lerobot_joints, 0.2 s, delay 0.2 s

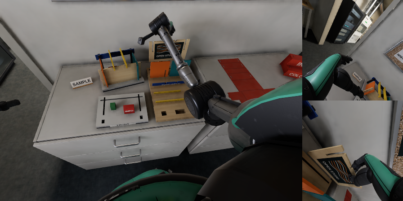R joints 46 15 -5 69 -25 -72 3, 655 -432 922, -7 -59 -80, 96 -24 10, 1, tips 15 37 124, 23 53 125, 6 54 125, -10 42 56, -22 42 51. L joints -14 17 12 143 25 -52 83, 461 220 1026, 65 -70 -31, -71 -70 10, 96, tips 15 12 123, 21 -106 124, 4 -106 125, -13 -107 122, -28 -104 102. Torso joints 274. Base. Head -26 50. Camera 109 -34 1318, 51 -29 -81, -44 -90 4
{"right_j1.pos": 46.0, "right_j2.pos": 14.6, "right_j3.pos": -5.3, "right_j4.pos": 68.8, "right_j5.pos": -25.1, "right_j6.pos": -71.6, "right_j7.pos": 2.8, "right_grip.pos": 1, "right_thumb_x.pos": 15.1, "right_thumb_y.pos": 37.1, "right_thumb_z.pos": 124.0, "right_index_x.pos": 23.4, "right_index_y.pos": 53.2, "right_index_z.pos": 125.2, "right_middle_x.pos": 5.8, "right_middle_y.pos": 53.7, "right_middle_z.pos": 124.7, "right_ring_x.pos": -10.1, "right_ring_y.pos": 42.0, "right_ring_z.pos": 56.3, "right_little_x.pos": -22.0, "right_little_y.pos": 42.1, "right_little_z.pos": 51.1, "left_j1.pos": -14.4, "left_j2.pos": 16.6, "left_j3.pos": 12.2, "left_j4.pos": 143.3, "left_j5.pos": 24.6, "left_j6.pos": -52.2, "left_j7.pos": 82.6, "left_grip.pos": 100, "left_thumb_x.pos": 15.0, "left_thumb_y.pos": 12.0, "left_thumb_z.pos": 123.1, "left_index_x.pos": 21.1, "left_index_y.pos": -105.7, "left_index_z.pos": 124.2, "left_middle_x.pos": 4.0, "left_middle_y.pos": -106.2, "left_middle_z.pos": 125.3, "left_ring_x.pos": -12.6, "left_ring_y.pos": -106.9, "left_ring_z.pos": 121.5, "left_little_x.pos": -28.1, "left_little_y.pos": -104.4, "left_little_z.pos": 102.2, "t1.pos": 274.0, "forward.pos": 0.0, "left.pos": 0.0, "turn_left.pos": 0.0, "pan.pos": -26.2, "tilt.pos": 49.7}

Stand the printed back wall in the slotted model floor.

{"right_j1.pos": 45.9, "right_j2.pos": 12.4, "right_j3.pos": -8.9, "right_j4.pos": 84.8, "right_j5.pos": -26.4, "right_j6.pos": -86.0, "right_j7.pos": 1.0, "right_grip.pos": 1, "right_thumb_x.pos": 16.3, "right_thumb_y.pos": 50.5, "right_thumb_z.pos": 119.3, "right_index_x.pos": 21.6, "right_index_y.pos": 46.7, "right_index_z.pos": 123.0, "right_middle_x.pos": 5.3, "right_middle_y.pos": 48.0, "right_middle_z.pos": 121.9, "right_ring_x.pos": -10.6, "right_ring_y.pos": 41.6, "right_ring_z.pos": 56.8, "right_little_x.pos": -21.7, "right_little_y.pos": 42.3, "right_little_z.pos": 50.8, "left_j1.pos": -14.3, "left_j2.pos": 16.6, "left_j3.pos": 12.2, "left_j4.pos": 143.4, "left_j5.pos": 24.6, "left_j6.pos": -52.3, "left_j7.pos": 82.7, "left_grip.pos": 100, "left_thumb_x.pos": 15.0, "left_thumb_y.pos": 12.0, "left_thumb_z.pos": 123.1, "left_index_x.pos": 21.1, "left_index_y.pos": -105.6, "left_index_z.pos": 124.2, "left_middle_x.pos": 4.0, "left_middle_y.pos": -106.2, "left_middle_z.pos": 125.3, "left_ring_x.pos": -12.6, "left_ring_y.pos": -106.9, "left_ring_z.pos": 121.5, "left_little_x.pos": -28.1, "left_little_y.pos": -104.4, "left_little_z.pos": 102.2, "t1.pos": 273.6, "forward.pos": 0.0, "left.pos": -0.1, "turn_left.pos": 0.0, "pan.pos": -26.2, "tilt.pos": 49.7}
